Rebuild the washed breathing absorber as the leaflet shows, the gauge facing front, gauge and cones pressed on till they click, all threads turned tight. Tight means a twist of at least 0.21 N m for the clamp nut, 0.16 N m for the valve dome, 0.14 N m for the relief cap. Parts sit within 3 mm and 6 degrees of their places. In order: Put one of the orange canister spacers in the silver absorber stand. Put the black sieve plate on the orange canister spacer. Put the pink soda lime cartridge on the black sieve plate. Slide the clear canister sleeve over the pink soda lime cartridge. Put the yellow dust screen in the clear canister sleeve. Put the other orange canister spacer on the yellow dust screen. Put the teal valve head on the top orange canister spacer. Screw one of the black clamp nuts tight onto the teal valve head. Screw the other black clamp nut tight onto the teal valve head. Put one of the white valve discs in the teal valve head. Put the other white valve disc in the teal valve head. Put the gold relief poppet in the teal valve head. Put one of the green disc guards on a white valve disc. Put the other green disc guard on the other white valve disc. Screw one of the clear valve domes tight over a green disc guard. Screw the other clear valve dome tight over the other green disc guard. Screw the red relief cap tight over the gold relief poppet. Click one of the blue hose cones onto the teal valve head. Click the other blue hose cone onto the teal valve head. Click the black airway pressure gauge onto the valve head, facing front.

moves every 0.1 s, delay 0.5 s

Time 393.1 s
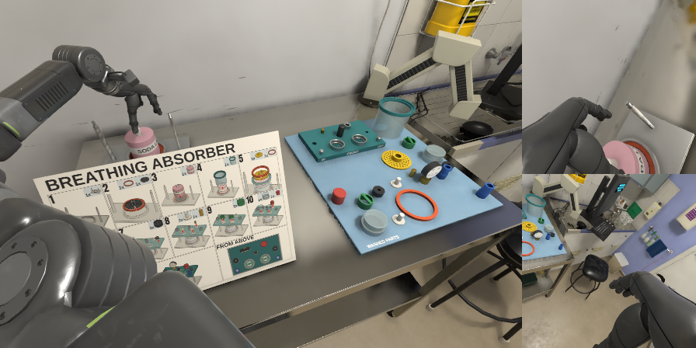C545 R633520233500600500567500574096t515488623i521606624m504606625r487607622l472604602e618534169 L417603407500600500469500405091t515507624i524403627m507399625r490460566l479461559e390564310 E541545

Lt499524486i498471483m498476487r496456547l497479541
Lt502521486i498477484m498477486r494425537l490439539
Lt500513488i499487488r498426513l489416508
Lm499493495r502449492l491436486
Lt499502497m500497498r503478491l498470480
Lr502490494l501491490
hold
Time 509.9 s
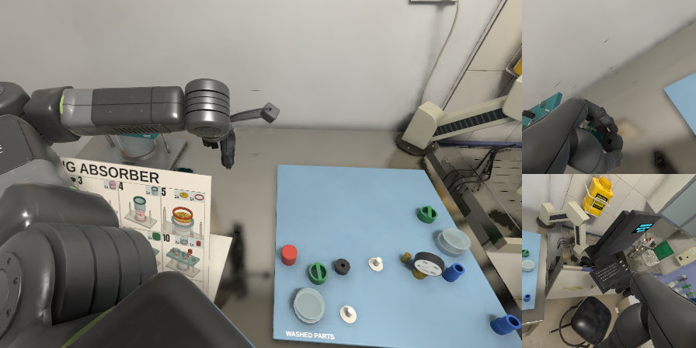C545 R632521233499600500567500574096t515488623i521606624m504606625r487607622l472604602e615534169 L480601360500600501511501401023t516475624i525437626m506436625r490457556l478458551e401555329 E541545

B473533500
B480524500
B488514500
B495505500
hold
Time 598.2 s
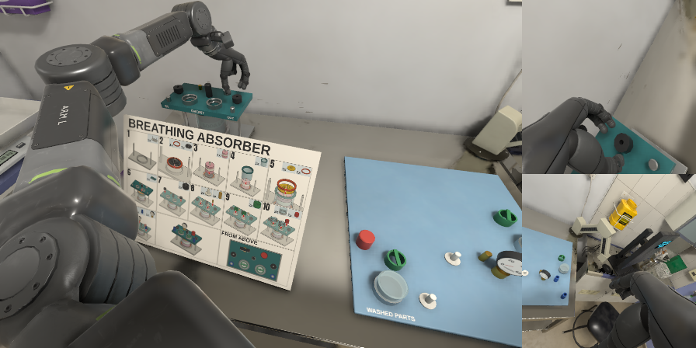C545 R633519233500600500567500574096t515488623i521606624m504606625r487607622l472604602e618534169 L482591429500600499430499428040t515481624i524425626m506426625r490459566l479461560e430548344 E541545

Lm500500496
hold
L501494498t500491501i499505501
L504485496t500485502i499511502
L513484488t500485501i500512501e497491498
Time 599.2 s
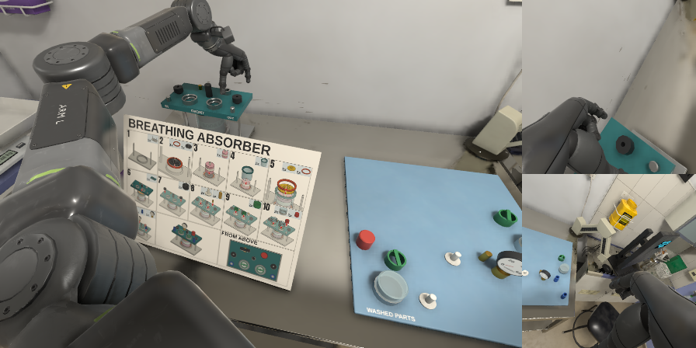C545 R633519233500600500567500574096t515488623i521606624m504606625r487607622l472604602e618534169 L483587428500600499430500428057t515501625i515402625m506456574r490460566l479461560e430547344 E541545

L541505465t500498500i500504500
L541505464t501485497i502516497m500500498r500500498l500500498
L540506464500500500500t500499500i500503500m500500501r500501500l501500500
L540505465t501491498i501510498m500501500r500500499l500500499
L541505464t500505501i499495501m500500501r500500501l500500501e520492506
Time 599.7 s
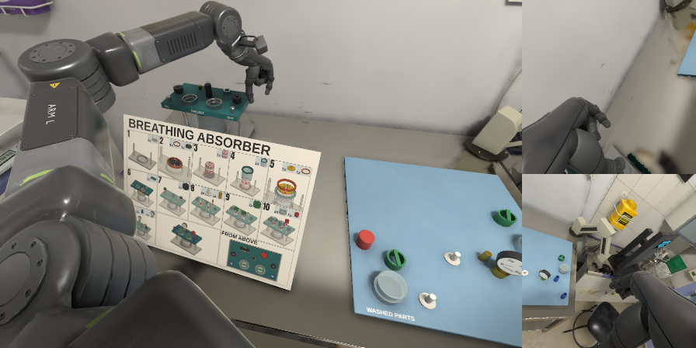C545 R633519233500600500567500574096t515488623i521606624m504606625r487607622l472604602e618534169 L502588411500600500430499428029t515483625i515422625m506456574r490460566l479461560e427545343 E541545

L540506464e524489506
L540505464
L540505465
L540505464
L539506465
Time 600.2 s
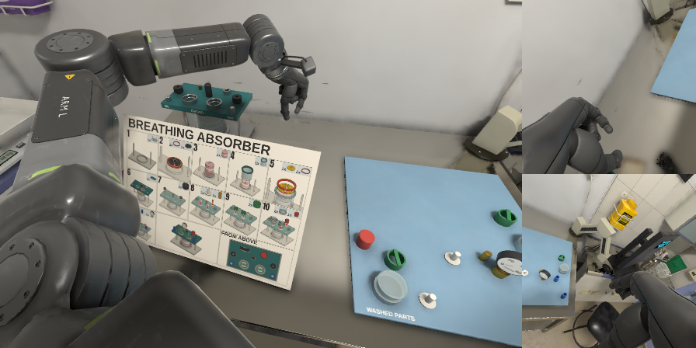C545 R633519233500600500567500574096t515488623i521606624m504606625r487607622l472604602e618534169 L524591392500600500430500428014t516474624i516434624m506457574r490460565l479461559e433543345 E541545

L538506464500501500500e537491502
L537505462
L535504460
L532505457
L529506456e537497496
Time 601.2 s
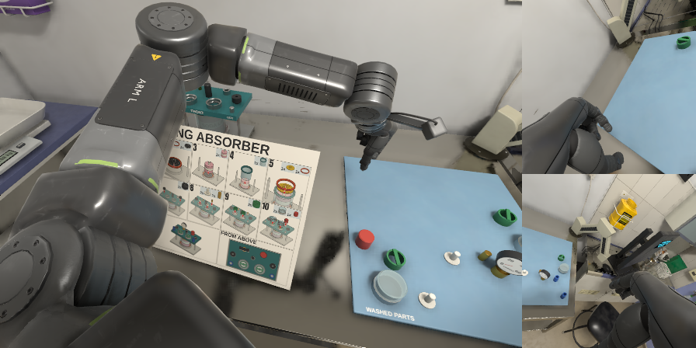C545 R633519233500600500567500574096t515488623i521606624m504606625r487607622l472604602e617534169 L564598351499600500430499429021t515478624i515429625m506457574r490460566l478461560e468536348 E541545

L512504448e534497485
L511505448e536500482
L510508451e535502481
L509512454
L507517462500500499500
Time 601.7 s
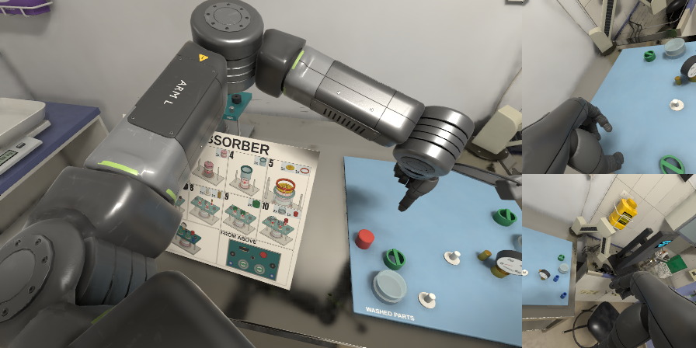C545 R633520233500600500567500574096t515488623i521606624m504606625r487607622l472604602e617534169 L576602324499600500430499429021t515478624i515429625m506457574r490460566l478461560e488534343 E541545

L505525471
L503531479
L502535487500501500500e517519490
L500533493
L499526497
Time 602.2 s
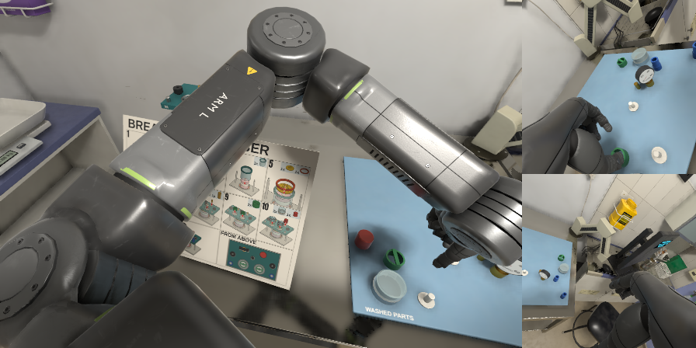C545 R633520233500600500567500574096t515488623i521606624m504606625r487607622l472604602e617534170 L582607298499600500430499429021t515478624i515429625m506457574r490460566l478461560e506535333 E541545

L498516500
L498506501
L499500500
hold
hold
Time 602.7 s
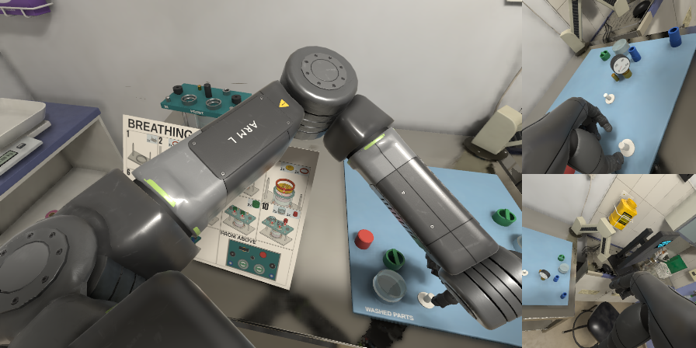C545 R632520233500600500567500574096t515488623i521606624m504606625r487607622l472604602e617534170 L584624290500600500429500429021t515478624i515429625m506457574r490460566l478461560e516544327 E541545

hold
L498499500
L497499501
hold
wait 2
L499503500t500494500i500504500
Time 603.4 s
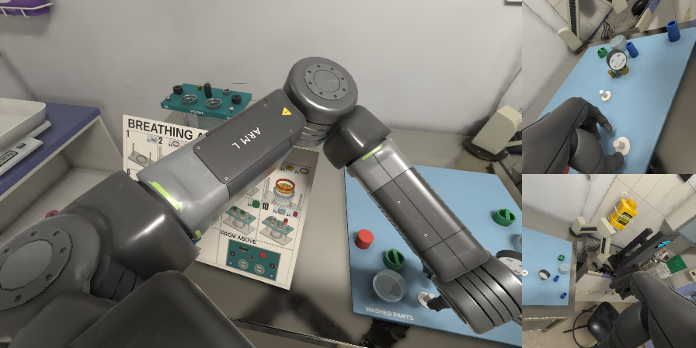C545 R632520233500600500567500574096t515488623i521606624m504606625r487607622l472604602e617534170 L584627290500600500429500429021t515478624i515429625m506457574r490460566l478461560e517547327 E541545

L499507500500499499500
L498509500t500494500
L498507501t500495500i500504500
Lt499496500
L499500500500501500500t499496500i499504500
Lt500496500i500504500
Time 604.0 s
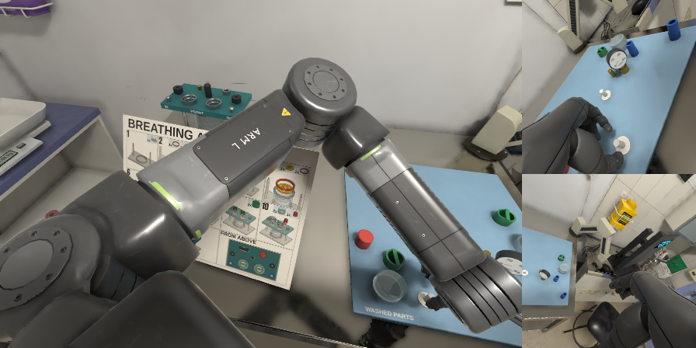C545 R632520233500600500567500574096t515488623i521606624m504606625r487607622l472604602e617534170 L583628290500600500429500429017t515476625i515430625m506457574r490460566l478461560e517548328 E541545

L499499500500500500500t500495500i500504500
Lt500495500i500504500
Lt500495500i500504500
Lt500495500i500504500
Lt500499499i500501499
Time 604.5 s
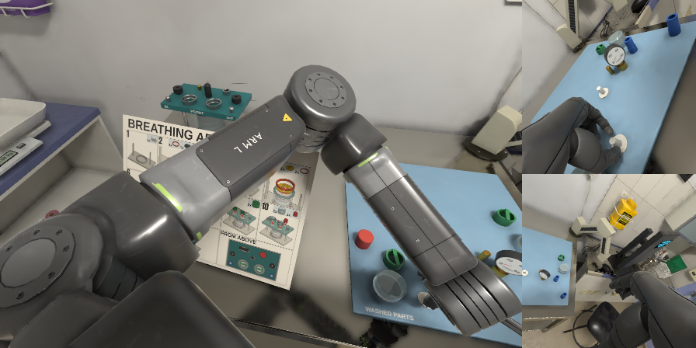C545 R632520233500600500567500574096t515488623i521606624m504606625r487607622l472604602e617534170 L583631290500600500429500429008t515469625i515435625m506457574r490460566l478461560e517550327 E541545

Lt501495498i501505498m500500499r500500499l501500499
Lt501492497i502509497m500500497r500500497l501500497
Li501508498
Lm500500497r500500497l501500497
L498499500500501500500t501492497m500500497r500500497l501500497
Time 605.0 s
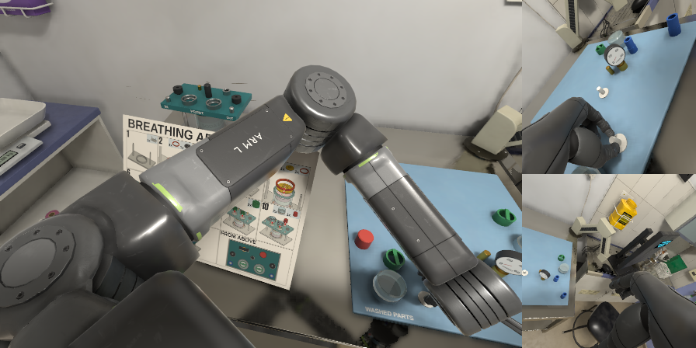C545 R632520233500600500567500574096t515488623i521606624m504606625r487607622l472604602e617534170 L583631290500600500429500429000t515463625i515439626m506457574r490460566l478461560e517550327 E541545

Lm500500497
L499499500m500500497r500500497l500500498
Lm500500497r500500497l500500498
hold
L498497500m500500497r500499498l500499498
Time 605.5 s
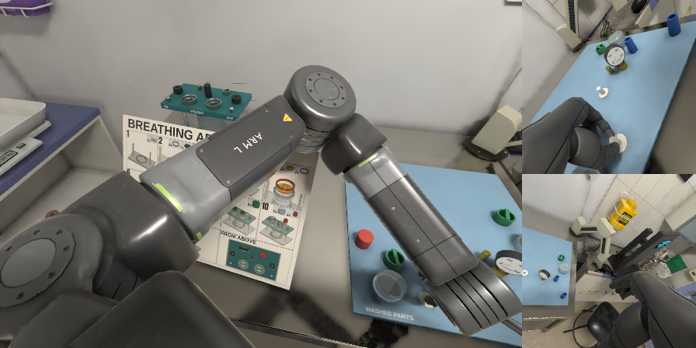C545 R632520233500600500567500574096t515488623i521606624m504606625r487607622l472604602e617534170 L583631290500600500429500429000t515463624i516441625m506456571r490460563l479461556e517550327 E541545

L498489500e499491500
L498479501m500500497r499499498e497485501
L495467507500499500500e491479505
L491461516500498500500m500499498r500499499l500499499e483475510
L485465529500496500500e474477516
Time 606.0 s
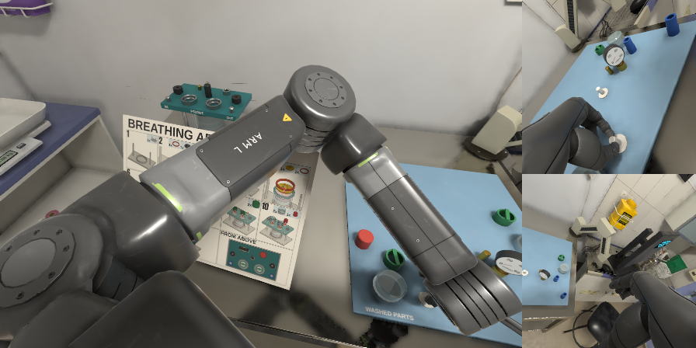C545 R632520233500600500567500574096t515488623i521606624m504606625r487607622l472604602e617534170 L583631290500600500429500430000t515463624i516441625m506456566r491460559l479461553e517550328 E541545

L479476538500495500500e468485520
L475485544500494500500r499498499e464489521
L474490546500494500500e462492520
L473491546500494500500e461494518
L473490544500494500500e460495516
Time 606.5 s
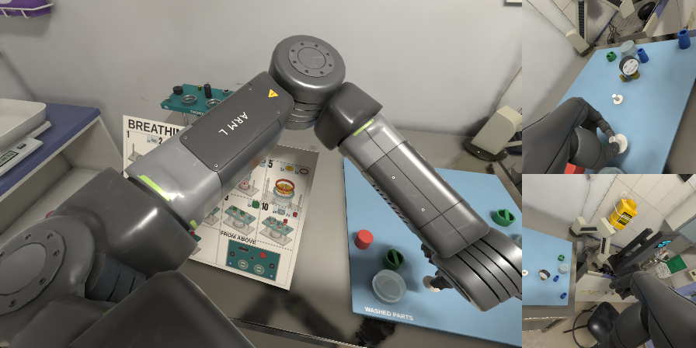C545 R632520233500600500567500574096t515488623i521606624m504606625r487607622l472604602e617534170 L581617295500600500430500428000t515463624i516441625m507455563r490459557l478459551e513542330 E541545

L471491543500493500500e460495513
L470491543500494500500
L469490543500494500500
L467491542501494501500
L466491541501494501500e460499504
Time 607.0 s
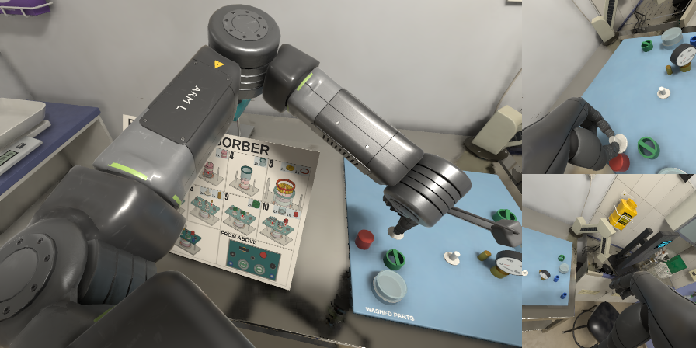C545 R633520233500600500567500574096t515488623i521606624m504606625r487607622l472604602e617534169 L569609319500600500439500421000t515463624i516440625m507455563r490457556l478459551e493536341 E541545

L466491540500494500500e458499502
L465490540500493500500e458500500
L464490538500493500500e460503498
L463490538500494500500e460506497
L462491537500494500500e462506495
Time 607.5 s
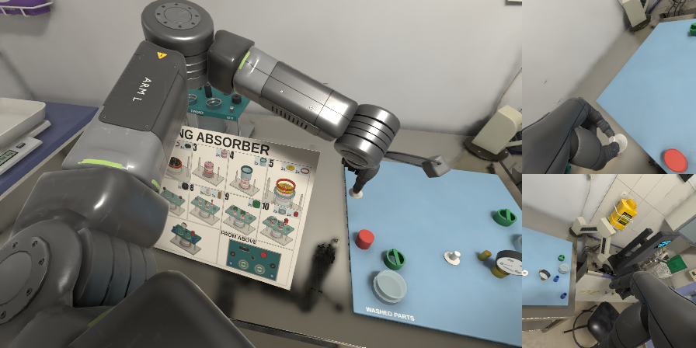C545 R633519233500600500567500574096t515488623i521606624m504606625r487607622l472604602e618534169 L553605342500600500448500415000t515463624i516441625m507455563r490457556l478459551e470535348 E541545

L461491536501494500500e464505493
L461491534500494500500e466507492
L460490534500493500500e467508491
L459491533500493500500e469508490
L458491532500494501500e470508489
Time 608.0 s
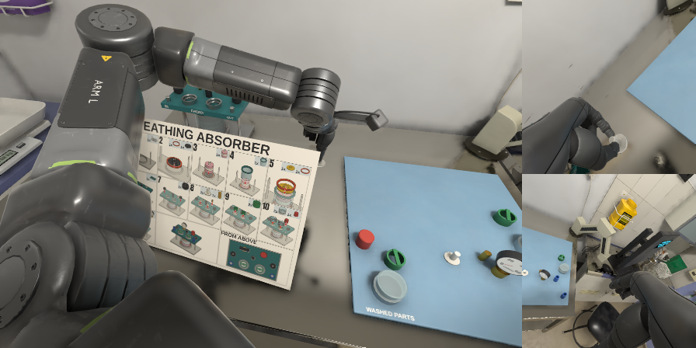C545 R633519233500600500567500574096t515488623i521606624m504606625r487607622l472604602e618534169 L534600364500600500458500409000t515463624i516440625m507455563r490457556l478459551e448536348 E541545

L457490530500494501500e473509489
L457490529501494500500e476510489
L457491529501494500500
L456491529500494500500
L457490528500494500500
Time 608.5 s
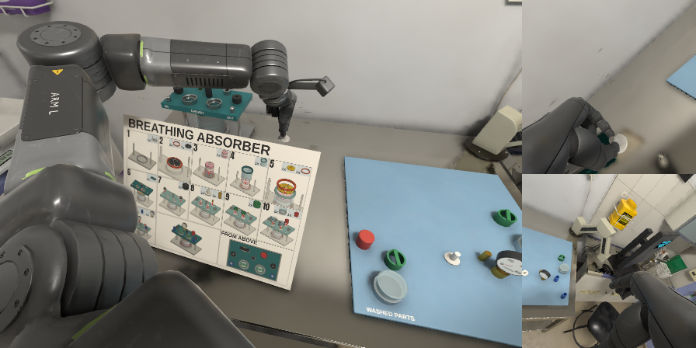C545 R633519233500600500567500574096t515488623i521606624m504606625r487607622l472604602e618534169 L514596383501600500470500405000t515463624i516440625m507455563r490457556l478459551e430540343 E541545

L457491527500494500500
L456491528501493501500
L456491528501493501500
L456491528500494500500
L456491528500494500500
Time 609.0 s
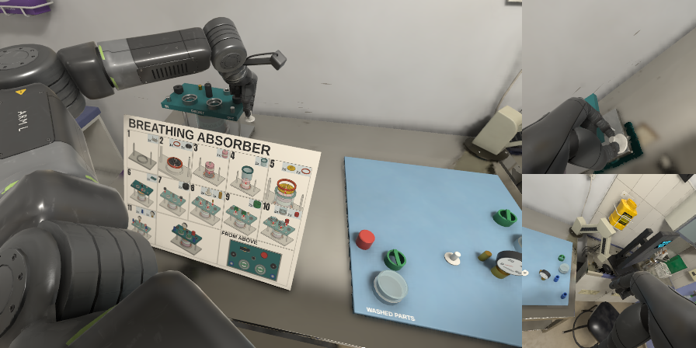C545 R633519233500600500567500574096t515488623i521606624m504606625r487607622l472604602e618534169 L491591399501600500480500402000t515463624i516440625m507455563r490457556l478459551e417545337 E541545

L457490528500494500500
L458491528501494501500e502496501
L460493526501494501500t500493498i501508497e503493501
L465500522501495500500
L474509517500497500500
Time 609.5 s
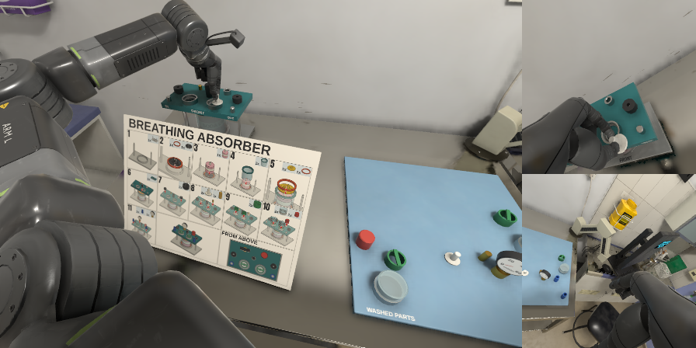C545 R633519233500600500567500574096t515488623i521606624m504606625r487607622l472604602e618534169 L467587415501600500492500400000t515463624i516440625m507455563r490457556l478459551e411549334 E541545

L485516509
L495517503
L500510500
hold
hold
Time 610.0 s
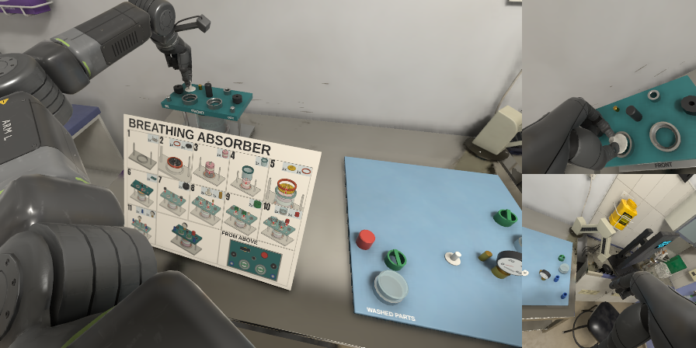C545 R633519233500600500567500574096t515488623i521606624m504606625r487607622l472604602e618534169 L446585429501600500502500400000t515463624i516441625m507455563r490457556l478459551e412547334 E541545

hold
L501499499
hold
L501499499
L502499499
hold
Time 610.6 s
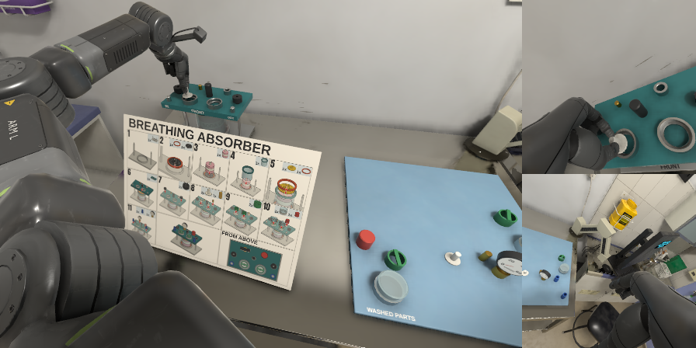C545 R633519233500600500567500574096t515488623i521606624m504606625r487607622l472604602e618534169 L444591431500600500502500400000t515463624i516441625m507455563r490457556l478459551e412549335 E541545

hold
L501499499
hold
L501500499
L502501499501499501500
L503502499502499501500
L502503499
L501503500
L501503500
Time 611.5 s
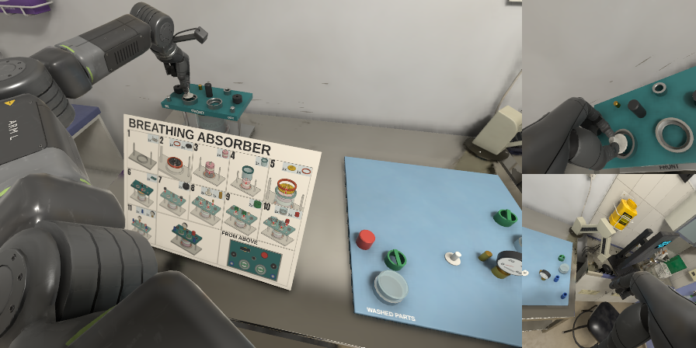C545 R633519233500600500567500574096t515488623i521606624m504606625r487607622l472604602e618534169 L444591430500600500502500400000t515463624i516441625m507455563r490457556l478459551e412549334 E541545

L501503499t502492498i501507498
L501504499
L500504499
L500503499
L501499499
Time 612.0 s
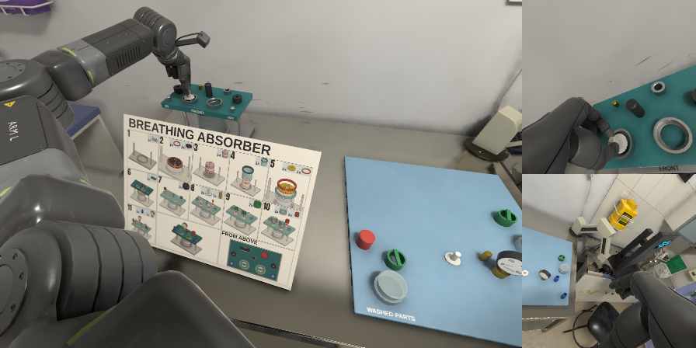C545 R633519233500600500567500574096t515488623i521606624m504606625r487607622l472604602e618534169 L445593430499600501503501400000t515463624i516441625m507455563r490457556l478459551e412549334 E541545

hold
L501498500
hold
hold
hold
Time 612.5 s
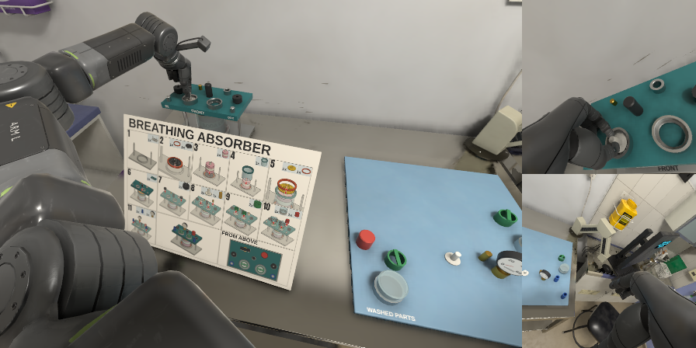C545 R633519233500600500567500574096t515488623i521606624m504606625r487607622l472604602e618534169 L445595430499600502503502400000t516463624i516440625m507455563r490457556l478459551e411550334 E541545

hold
hold
L501494499
L501489499
L501486499
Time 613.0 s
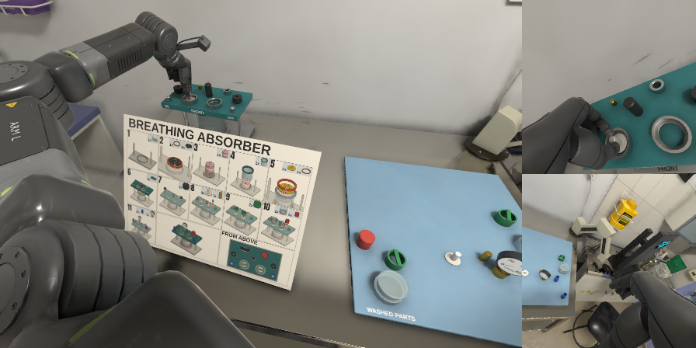C545 R633519233500600500567500574096t515488623i521606624m504606625r487607622l472604602e618534169 L445595430499600501503501400000t516463624i516440625m507455563r490457556l478459551e411550334 E541545

L500487499
L500487499
L500489499
L501493499
Lt500493498
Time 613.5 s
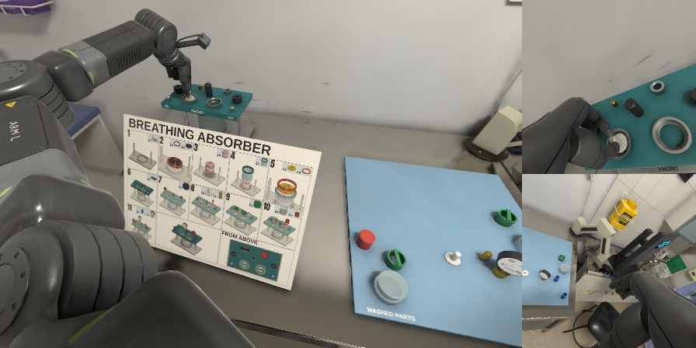C545 R633519233500600500567500574096t515488623i521606624m504606625r487607622l472604602e618534169 L445593430499600501503501400000t516463624i516440625m507455563r490457556l478459551e412549334 E541545

hold
hold
L500500500
L500502500501501501500
L500504499
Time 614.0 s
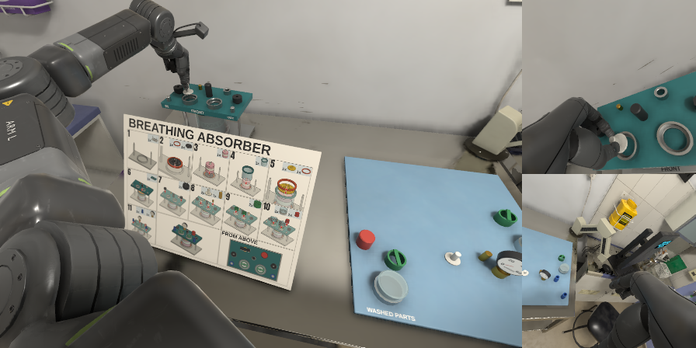C545 R633519233500600500567500574096t515488623i521606624m504606625r487607622l472604602e618534169 L445587430499600502503502400000t516463624i516440625m507455563r490457556l478459551e412548334 E541545

L500505499
L500505499
L501504499
L501504500
L500504500
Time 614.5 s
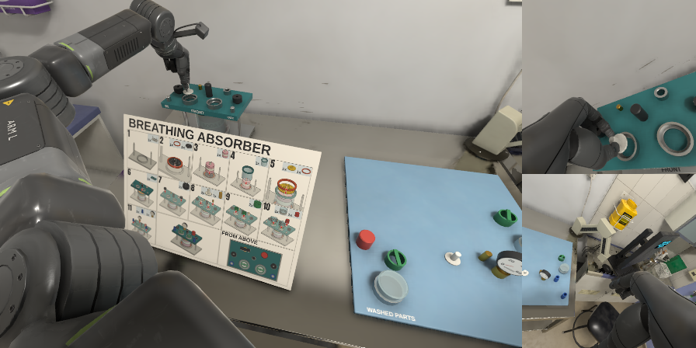C545 R633519233500600500567500574096t515488623i521606624m504606625r487607622l472604602e618534169 L445588431499600502503502400000t515463624i516441625m507455563r490457556l478459551e412549334 E541545

L500504499
L500504499
L501504499
L501504499
L501504500
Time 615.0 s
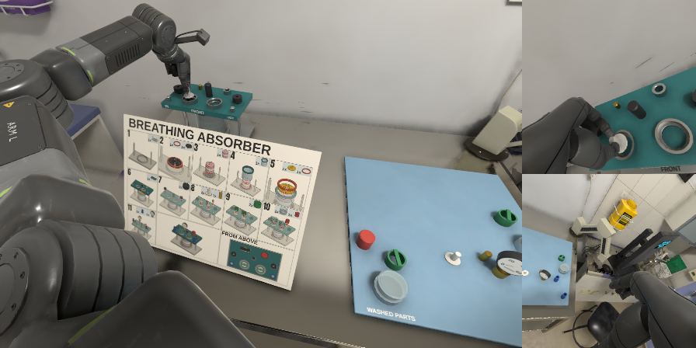C545 R633519233500600500567500574096t515488623i521606624m504606625r487607622l472604602e618534169 L445591431499600502502502400000t515463624i516441625m507455563r490457556l478459551e411549334 E541545

L500504500
L500503499
hold
hold
hold
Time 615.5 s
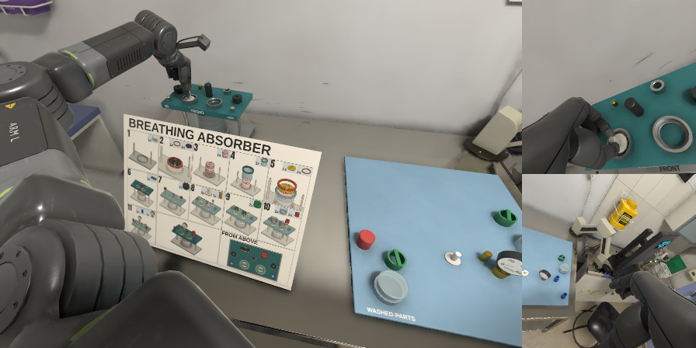C545 R633519233500600500567500574096t515488623i521606624m504606625r487607622l472604602e618534169 L445594431499600502502502400000t515463624i516441625m507455563r490457556l478459551e411550334 E541545

Lt500496499i500504499
L501499499500501500500t501500500i500501500
Lt500501500i500499500
L501497500500500500500t500502500i500498500
L501488500t500502500i500498500
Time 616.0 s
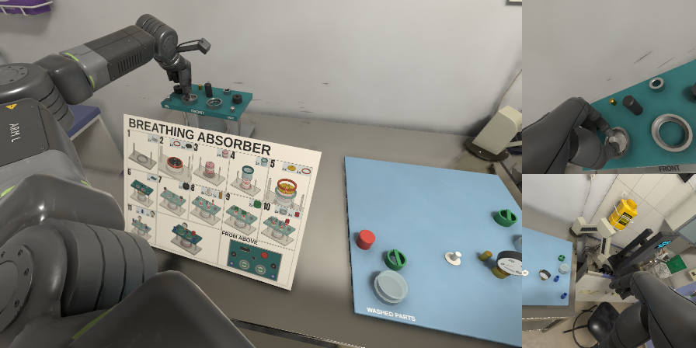C545 R633519233500600500567500574096t515488623i521606624m504606625r487607622l472604602e618534169 L445596431499600502502502400000t515463624i516441625m507455563r490457556l478459551e411550334 E541545

L503479498t500503500i500497500
L513473494500501500500t500508500i500494500m500501504r500502504l500500502
L526474489500502500500t500508500r500501504l500501503
L539486484500503501500m500501508r500502507l501502506
L547500481500504501500e505494502
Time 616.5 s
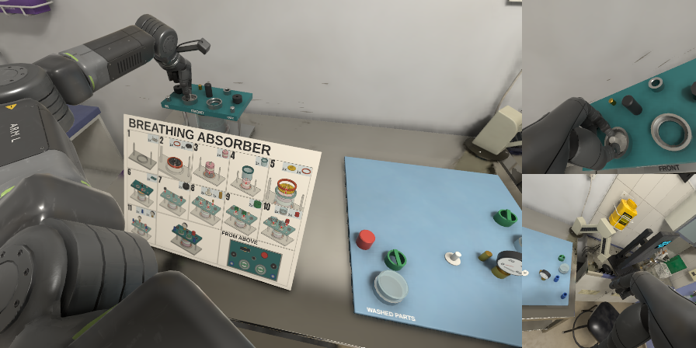C545 R633519233500600500567500574096t515488623i521606624m504606625r487607622l472604602e618534169 L445595431499600502502502400003t515465624i516439625m507455563r490457556l478459551e411550334 E541545

L549507480500505500500m500500503r500500503l500500503e507492504
L550508480500505499500m500500502r500500502l500500502e510495507
L549508480499504499500i499500500m500500502r500500502l500500502e513494508
L550509479499504500500
L549508480500505500500m500500502r500500502
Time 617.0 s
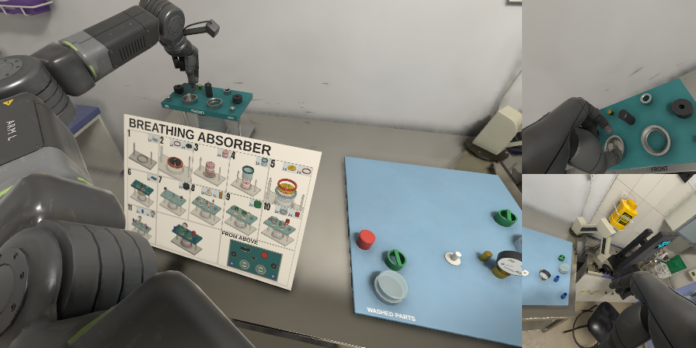C545 R633519233500600500567500574096t515488623i521606624m504606625r487607622l472604602e618534169 L455585426499600503499503400014t515473624i516433625m507456567r490459560l478460554e413548335 E541545

L549508479500505500500m500500502
L549507480500504500500
L549507480499504499500e527490511
L549508479499505499500e528490510
L547508478500505500500e530492510
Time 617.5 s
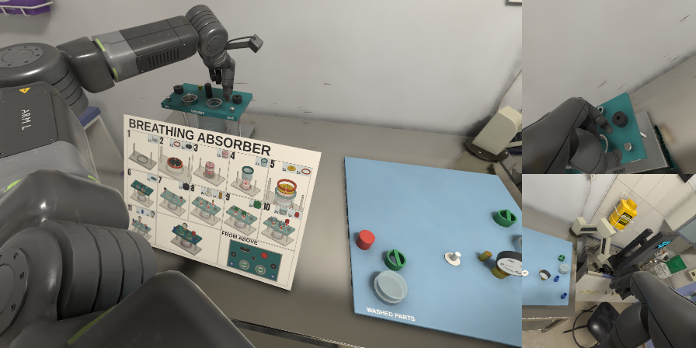C545 R633519233500600500567500574096t515488623i521606624m504606625r487607622l472604602e618534169 L481590415499600502491502400015t515474624i515432625m507457572r490459565l478461559e419545338 E541545

L548508476500505500500e530494509
L546507475500504499500e531495508
L545508474500504499500e533496507
L545508473500505500500e534497506
L544508471500505500500e536498505
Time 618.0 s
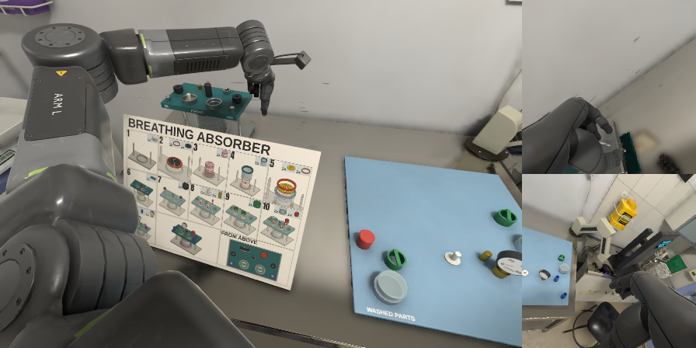C545 R633519233500600500567500574096t515488623i521606624m504606625r487607622l472604602e618534169 L507594404499600502482502402015t515474624i515432625m507457574r490459566l478461559e432540344 E541545

L543508470500504500500e536498503
L542508468499504500500e536498501
L541508468499505499500e536498499
L540508466500505499500
L538508465500504500500
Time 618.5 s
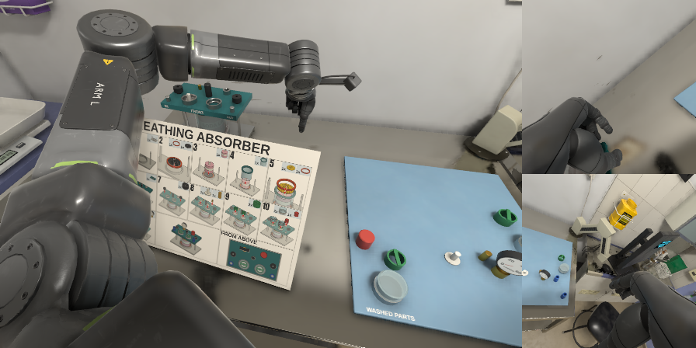C545 R633519233500600500567500574096t515488623i521606624m504606625r487607622l472604602e618534169 L532599390499600502474501403015t515474624i515432625m507457574r490459566l478461559e449538348 E541545

L537507464500504500500
L536508464500505499500e536502493
L535508462500505499500e537502491
L534508461500505500500e537503489
L533507461500504500500e537505487
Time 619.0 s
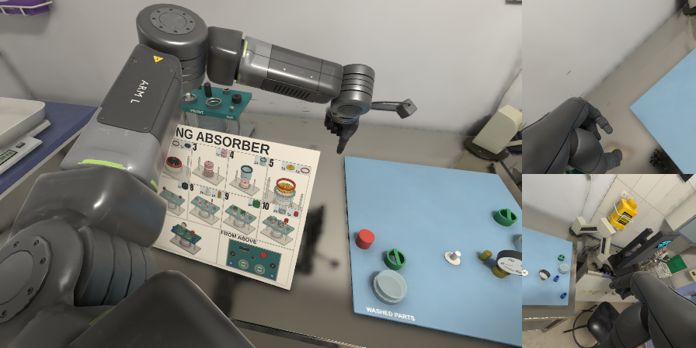C545 R633519233500600500567500574096t515488623i521606624m504606625r487607622l472604602e617534169 L555604373499600501466501406015t515474624i515432625m507457574r490459566l478461559e469536348 E541545

L533507460499504499500e537506485
L533508460499505499500e536506483
L533507460500505500500e538508480
L532508460500504500500e536508478
L533507460500504499500e535510476
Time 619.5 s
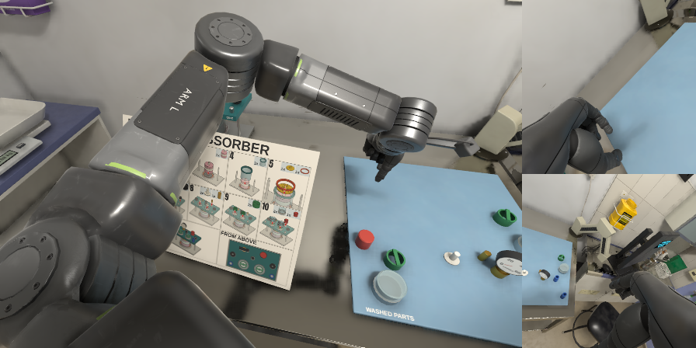C545 R633520233500600500567500574096t515488623i521606624m504606625r487607622l472604602e617534169 L575609353499600501458501409015t515474624i515432625m507457574r490459566l478461559e489539344 E541545

L532508460500505499500e534511474
L530508462500505500500e530517475
L525514469e525528479
L518521477500502499500e517537485
L508522488e508532492
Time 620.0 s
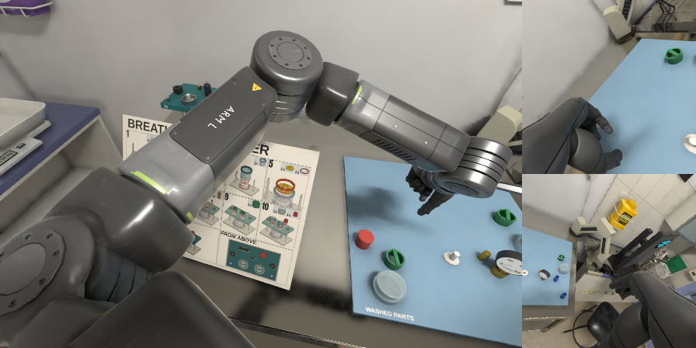C545 R632519233500600500567500574096t515488623i521606624m504606625r487607622l472604602e617534169 L593614331499600501451500413015t515474624i515432625m507457574r490459566l478461559e508542334 E541545

L501518497e502525497
L499509500e500516499
L498504500e502507498
L499499500500500500500
hold
